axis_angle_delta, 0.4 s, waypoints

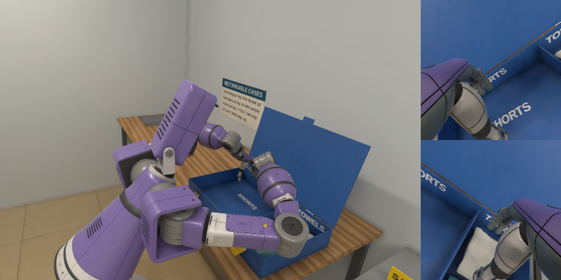R 562 -100 172, 0 0 -100, 100 0 0, 72, tips 15 3 125, 24 90 126, 7 90 126, -10 40 66. L 561 100 173, 0 0 -100, -100 0 0, 72, tips 15 -4 125, 21 -91 125, 4 -90 125, -12 -91 121. Base. Camera -159 -765 789, 47 80 -37, 87 -48 6

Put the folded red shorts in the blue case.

right position: 0.0 0.0 0.0; thumb: 0.0 0.0 0.0; index: 0.0 0.0 0.0; middle: 0.0 0.0 0.0; ring: 0.0 0.0 0.0
left position: 0.0 0.0 0.0; thumb: 0.0 0.0 0.0; middle: 0.1 0.0 0.0; ring: 0.0 0.0 0.0
base: 0.0 3.6 -0.1
